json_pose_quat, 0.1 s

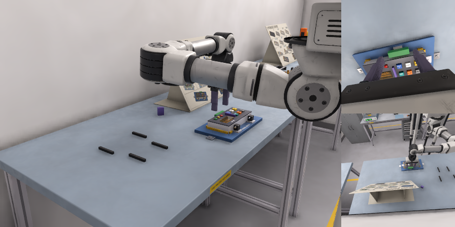R 600 -292 66, 0 0 -100, -2 -100 0, 71. Base. Camera 101 680 416, 56 -76 -34, -80 -60 0
{"arm": {"position": [0.600, -0.292, 0.066], "rotation": [0.002, 1.000, -0.008, -0.001], "gripper": 0.071}, "base": [0.000, 0.000, 0.000]}

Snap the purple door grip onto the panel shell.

{"arm": {"position": [0.616, -0.286, 0.075], "rotation": [0.002, 1.000, -0.030, -0.001], "gripper": 0.046}}
